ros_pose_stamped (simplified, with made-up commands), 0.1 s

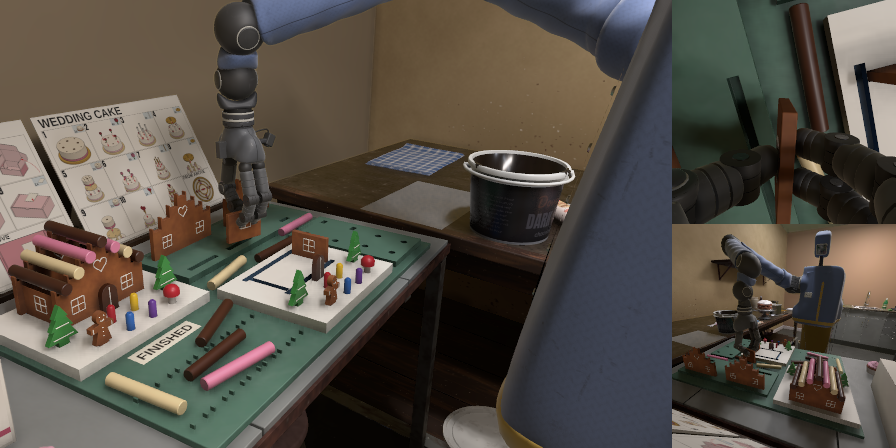R 819 -122 103, -5 0 -100, -99 14 5, 5, tips 0 -14 176, 15 13 177, -15 14 177. Camera 13 620 503, 57 -74 -36, -78 -62 4
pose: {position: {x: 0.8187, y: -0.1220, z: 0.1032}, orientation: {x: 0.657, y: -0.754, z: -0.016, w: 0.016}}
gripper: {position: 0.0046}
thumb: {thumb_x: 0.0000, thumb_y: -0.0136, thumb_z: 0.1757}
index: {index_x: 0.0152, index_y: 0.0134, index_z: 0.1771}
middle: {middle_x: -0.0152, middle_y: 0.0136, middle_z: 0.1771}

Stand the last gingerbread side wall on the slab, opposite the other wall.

pose: {position: {x: 0.7981, y: -0.1111, z: 0.1057}, orientation: {x: 0.592, y: -0.806, z: -0.018, w: 0.015}}
gripper: {position: 0.0000}
thumb: {thumb_x: 0.0000, thumb_y: -0.0019, thumb_z: 0.1706}
index: {index_x: 0.0152, index_y: 0.0051, index_z: 0.1738}
middle: {middle_x: -0.0152, middle_y: 0.0058, middle_z: 0.1741}
